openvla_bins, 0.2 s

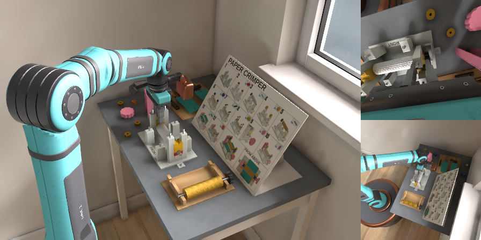R -76 -10 1378, 0 80 59, -44 -53 73, 23. Camera 903, 0 -80 -60

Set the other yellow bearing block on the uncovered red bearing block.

128 128 128 128 128 128 113
